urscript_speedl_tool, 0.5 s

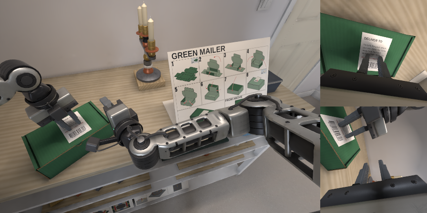R -165 321 314, -62 11 77, -7 -99 9, 30. L -296 396 302, 10 99 10, 70 -14 70, 24. Base. Head -12 46. Camera 483, 0 72 70, 100 0 0

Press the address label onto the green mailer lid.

speedl(in_tool([0.000, 0.000, 0.001, 0.00, 0.00, 0.00]), a=5) # right
rq_move(186) # right
speedl(in_tool([-0.072, 0.004, -0.015, 0.00, 0.00, 0.00]), a=5) # left
rq_move(199) # left
set_base([0.000, 0.000, 0.000])
set_head([0.00, 0.00])
